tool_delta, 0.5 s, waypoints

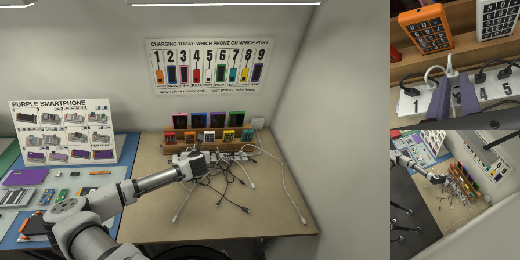R -2 659 534, -4 64 76, 100 0 5, 15. Base. Head -3 44. Camera 723, 0 69 72, 100 0 0

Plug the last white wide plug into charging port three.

R498500501500508500485 B500499500
